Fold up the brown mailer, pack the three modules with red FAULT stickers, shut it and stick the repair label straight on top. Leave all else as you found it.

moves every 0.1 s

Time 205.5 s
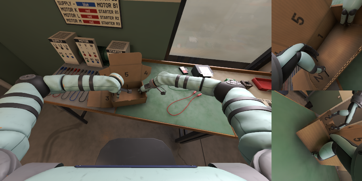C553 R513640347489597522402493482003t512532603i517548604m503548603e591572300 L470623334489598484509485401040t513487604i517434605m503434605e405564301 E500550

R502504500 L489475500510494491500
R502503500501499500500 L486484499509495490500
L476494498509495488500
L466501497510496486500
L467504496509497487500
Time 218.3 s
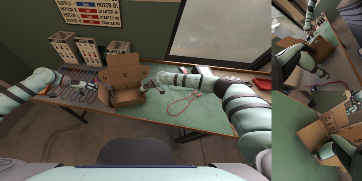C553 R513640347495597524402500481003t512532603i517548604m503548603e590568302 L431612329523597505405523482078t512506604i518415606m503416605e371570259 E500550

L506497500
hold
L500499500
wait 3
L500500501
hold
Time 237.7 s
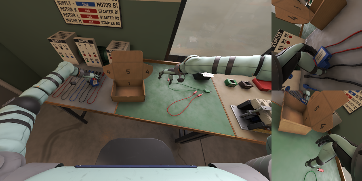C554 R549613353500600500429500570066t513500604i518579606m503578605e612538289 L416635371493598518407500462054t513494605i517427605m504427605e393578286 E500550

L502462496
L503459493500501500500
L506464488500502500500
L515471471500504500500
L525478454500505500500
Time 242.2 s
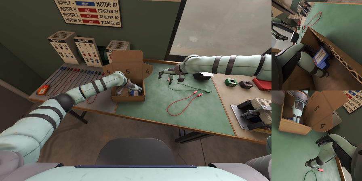C554 R549612353500600500429500570066t513500604i518579606m503578605e612538289 L497638347499598520400500498069t513502604i518419605m504420605e417587296 E500550

L499469498
L499464499t500502500i500498500m500497500
L500462499
L497463499i500499500m500499500
L486471497499496499500i500501500
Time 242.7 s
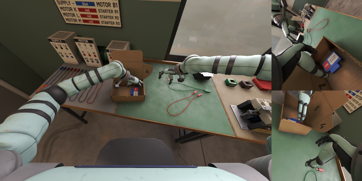C554 R549612353500600500429500570066t513500604i518579606m503578605e612538289 L497619347499598520400500498074t513504604i518417605m504417605e414577300 E500550

L471481494497491499500t500499500i500501500
L452487492496486498500i500501500m500501500
L438490490496481498500
L433493490495479498500t500495501i500503501m500502501
L433495492495480498500t500499500i500501500m500501500
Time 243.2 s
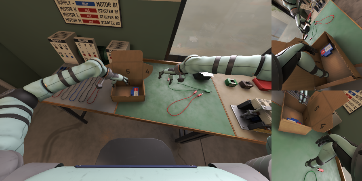C554 R549612353500600500429500570066t513500604i518579606m503578605e612538289 L471612343498599513405502470071t513502605i518419605m504418605e391571288 E500550

L435498499495480498500t500495500i500503500m500502500
L437500507494480498500t500500499i500500499
L437500514495480499500t500498500i500501500
L439500518496481499500t500501500
L448500517496484499500m500501500
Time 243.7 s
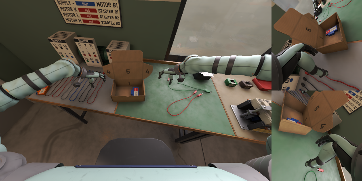C554 R549612353500600500429500570066t513500604i518579606m503578605e612538289 L436613348499600503423501437066t513499604i518421605m504420605e376563273 E500550

L460499514497488499500
L478499508499493500500
hold
hold
hold
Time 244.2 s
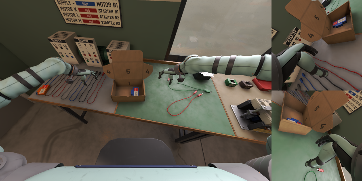C554 R549612353500600500429500570066t513500604i518579606m503578605e612538289 L425613352500600500431500428066t513500605i518421606m504421605e375562271 E500550

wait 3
L501499499
hold
hold
L501498499
R501499498
R502499498 L502498498 B501502500
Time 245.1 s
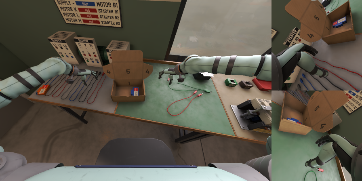C554 R549612353500600500429500570066t513500604i518579606m503578605e612538289 L425613352500600500431500428066t513500605i518421606m504421605e375562271 E500550

R503498497e500496499 L504499497 B502503500
R503498497 L504499497 B502504500
R505499497 L504499496 B502505500
R507500495 L506500495 B503506500
R507498495 L508498495 B504507500
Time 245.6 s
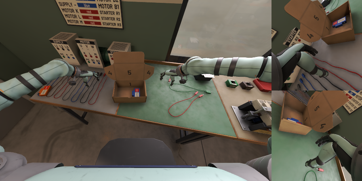C553 R552613352500600500429500570066t513500604i518579606m503578605e614538288 L428614351500600500430500428066t513500605i518421606m504421605e376563272 E500550

R508499495 L509498495 B504508500
R509499494 L509498495 B504510500
R510498494 L510498494 B505511500
R510498493 L510498493 B505511500
R511498493 L511499493 B506511500
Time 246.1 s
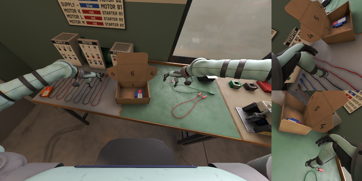C553 R558613349500600500429500570066t513500604i518579606m503578605e618538283 L434614348500600500431500428066t513500605i518421606m504421605e376563272 E500550

R513499492 L513499493 B506512500
R514499493 L514499493 B506513500
R513498492 L514499492 B507514500
R513498491 L513498491 B507514500
R514499492 L514498492 B507514500
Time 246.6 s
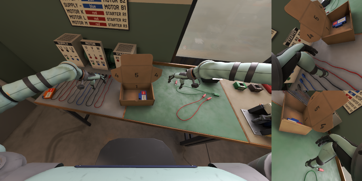C553 R565614345500600500429500570066t513500604i518579606m503578605e622537277 L441614344500600500431500428066t513500605i518421606m504421605e377564273 E500550

R515499492 L515499491 B507515501
R515499491 L515499491 B507515501
R514499491 L515498491 B507515500
R515498492 L514498491 B508515500
R515498492 L515499492 B508515500
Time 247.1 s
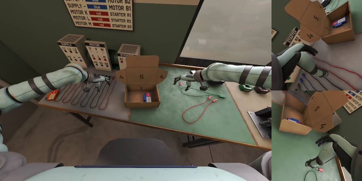C553 R574614341500600500429500570066t513500604i518579606m503578605e626537271 L449614340500600500431500428066t513500605i518421606m504421605e379565275 E500550

R514499492 L515499493 B507515500
R514499492 L514498492 B507514500
R514498491 L514498491 B507514500
R514498491 L514499491 B507514500
R513499492 L513499492 B506513500
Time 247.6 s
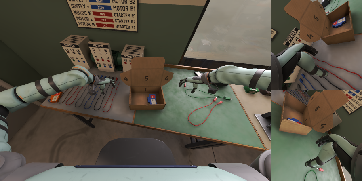C553 R581614337500600500429500570066t513500604i518579606m503578605e629536264 L457614336500600500431500428066t513500605i518421606m504421605e381567277 E500550

R512498493 L512499493 B506512500
R512499493 L512498493 B506512500
R511499493 L511498493 B506512500
R510499494 L510499494 B505511500
R509498494 L509499494 B504509500
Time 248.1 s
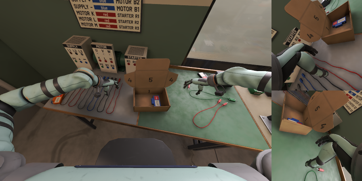C553 R587614334500600500429500570066t513500604i518579606m503578605e630536260 L463614333500600500431500428066t513500605i518421606m504421605e383569280 E500550

R508498495 L508498494 B504508500
R508499495 L508498495 B504507500
R507499496 L507499496 B503507500
R505499497 L505499497 B503506500
R503498496 L503498497 B502504500
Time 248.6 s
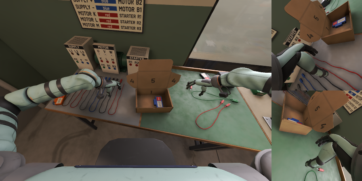C553 R591614332500600500429500570066t513500604i518579606m503578605e631535257 L467614331500600500431500428066t513500605i518421606m504421605e385570282 E500550

R502498497 L502498497 B501503500
R502498498 L502498497
R502498498 B501501500
L501499499
hold
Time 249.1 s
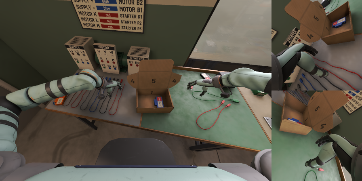C553 R592614332500600500429500570066t513500604i518579606m503578605e630535256 L468614331500600500430500428066t513500605i518421606m504421605e385571282 E500550

hold
hold
hold
L480499499501504501500t500501500
L460500500502509501500i500499500m500499500
L449501500503512501500
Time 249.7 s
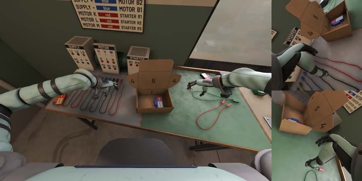C553 R592614332500600500429500570066t513500604i518579606m503578605e630535256 L459614331499600502426500433067t513501605i518421606m504421605e379567277 E500550

L444501500504513501500t500502500i500498500m500498500
L440500500504514502500
L439501500504515503500
L438501501504515503500i500499500
L436501501504515502500t500501500i500499500m500499500
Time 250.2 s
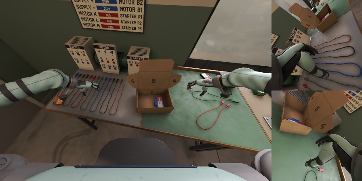C553 R592613332500600500429500570066t513500604i518579606m503578605e631535257 L427615332497599510411502455071t513503604i518419606m504419605e369555260 E500550

L436501500504515502500
L437501500503514502500t500501500i500499500m500498500
L439502500503513502500t500501500
L441503500503511502500t500501500i500499500m500498500
L445504500502509502500t500501500i500499500
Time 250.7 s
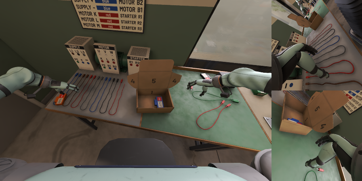C553 R592613332500600500429500570066t513500604i518579606m503578605e631535257 L392617333498599517403502478074t513504604i518417606m504417605e367556253 E500550

L450505500502507502500
L452509500501505502500
L455513501500503502500
L461517501e511524519
L470517500500501501500e513525520
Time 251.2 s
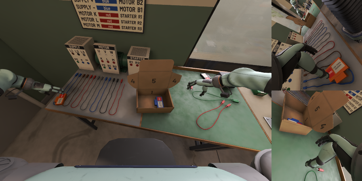C553 R592613332500600500429500570066t513500604i518579606m503578605e631535257 L366623334498598519401501486075t513505604i518416605m504416605e370565260 E500550

L484512499e509515514
Le504505506
hold
hold
L501499499
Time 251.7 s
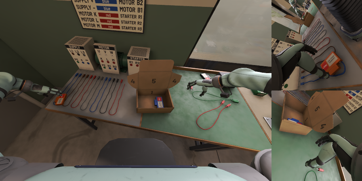C553 R592614332500600500429500570066t513500604i518579606m503578605e631535257 L362626334498598519401501486075t513505604i518416605m504416605e373569263 E500550

hold
L499503499500501501500
L496511499500502500500
L495518499500503500500e512515515
L497521499
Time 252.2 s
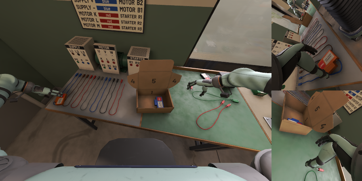C553 R592614332500600500429500570066t513500604i518579606m503578605e631535257 L360631334498598519401500489075t513505604i518416605m504416605e375572267 E500550

L499521499500501500500t500498500i500501500m500501500
L500519499t500493501i500504501m500502500
L500515499t500495500i500504500m500505500
L501508499t500496500i500504500m500505500
L501502499t500497499m500505500
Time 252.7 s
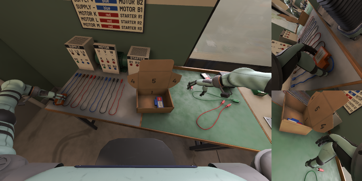C553 R592613332500600500429500570066t513500604i518579606m503578605e631535256 L360641334499598519401501490066t513499605i518421606m504420605e381576273 E500550

Lt500497500i500503500m500504500
Lt500498500i500503500
Lt500497500i500501500
Lt500490500i500505500m500503500
Lt501482499i500510500m500506500
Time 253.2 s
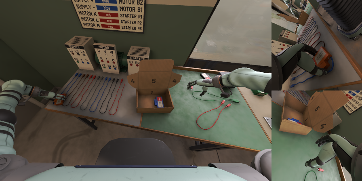C553 R592613332500600500429500570066t513500604i518579606m503578605e631535256 L360641334499598519401500490058t513495605i518424606m504424605e381576273 E500550

Lt501479498i500513500m500508499
hold
Lt501479497i499514499m500510499
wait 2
Lm500509499
L501496498
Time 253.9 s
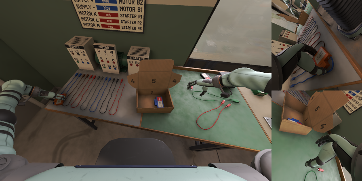C553 R592613332500600500429500570066t513500604i518579606m503578605e631535256 L360641334498598519401500490054t513493605i517426605m504426605e381576273 E500550

L501493498
L500487499
L501482499
L501486498
hold
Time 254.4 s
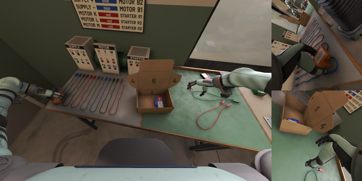C553 R592613332500600500429500570066t513500604i518579606m503578605e631535256 L360635334498598519401500490054t513493605i517426605m504426605e378574269 E500550

hold
hold
L506479500
L513461499
L519460497
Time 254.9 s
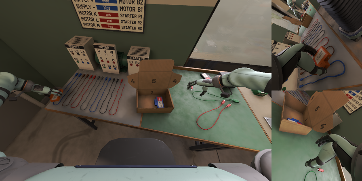C553 R592613332500600500429500570066t513500604i518579606m503578605e631535256 L364625334498598519401500490054t513493605i517426605m504426605e374571263 E500550

L523469497
L529480498
L535488499500501499500t499479497i500513500m500508499e494492488
L540492499
L546492499
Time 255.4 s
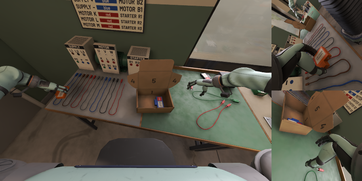C553 R592613332500600500429500570066t513500604i518579606m503578605e631535256 L382618333498598519400500491054t512493604i517426606m504426605e369566255 E500550

L552492498500501499500
L556493498
L561494498500501499500
L563495499
L565495498501502499500
